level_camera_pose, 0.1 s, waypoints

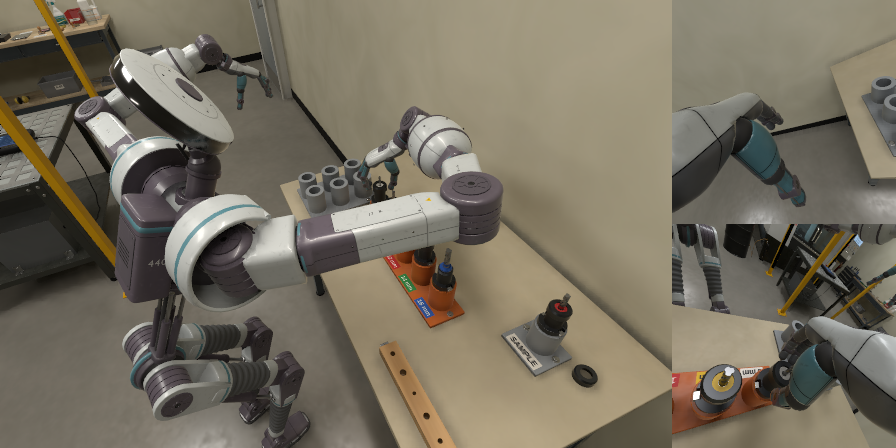R 76 750 996, 0 100 2, -97 0 24, 56, tips 21 20 153, 34 96 155, 9 96 154. L -394 586 1423, 0 100 0, -75 0 -66, 119, tips 22 14 152, 30 -130 154, 6 -130 154. Camera 916, -7 68 73, 99 10 0
R519687499500600502403500524056t500500500i500500500m500500500 L401646606500600500425500434119t500500500i500500500m500500500

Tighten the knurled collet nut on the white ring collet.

R519688499500600500410500457056i500501500
